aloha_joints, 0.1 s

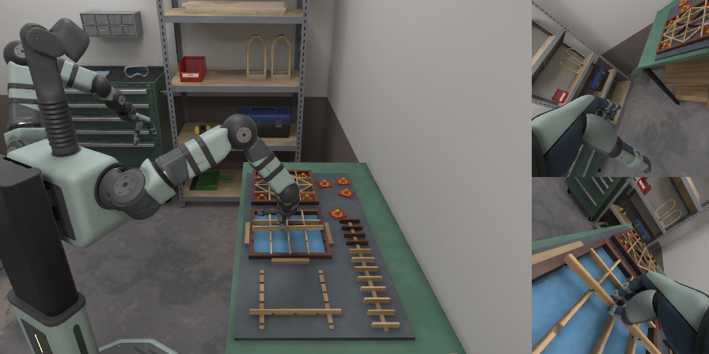R joints 124 29 -31 93 -46 -5 -56, 493 -406 50, 3 -1 -100, 87 50 2, 1, tips 13 32 104, 20 45 106, 5 46 105, -8 36 47. L joints 161 24 27 124 35 -4 -6, 483 183 253, 0 0 -100, -100 0 0, 81, tips 13 10 103, 18 -89 104, 3 -89 105, -11 -90 102. Torso joints 710. Base. Camera -469 -877 834, 76 43 -48, 49 -87 1
[2.811, 0.413, 0.472, 2.160, 0.617, -0.072, -0.103, 1.00, 0.013, 0.010, 0.103, 0.018, -0.089, 0.104, 0.003, -0.089, 0.105, -0.011, -0.090, 0.102, 2.167, 0.512, -0.546, 1.626, -0.805, -0.094, -0.971, 0.01, 0.013, 0.032, 0.104, 0.020, 0.045, 0.106, 0.005, 0.046, 0.105, -0.008, 0.036, 0.047, 0.710, 0.000, 0.000, 0.000]

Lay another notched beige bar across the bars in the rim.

[2.809, 0.411, 0.472, 2.158, 0.617, -0.072, -0.103, 1.00, 0.013, 0.010, 0.103, 0.018, -0.089, 0.104, 0.003, -0.089, 0.105, -0.011, -0.090, 0.102, 2.147, 0.518, -0.536, 1.616, -0.804, -0.087, -0.974, 0.00, 0.015, 0.045, 0.099, 0.018, 0.036, 0.103, 0.004, 0.039, 0.102, -0.008, 0.036, 0.047, 0.710, 0.000, 0.000, 0.000]
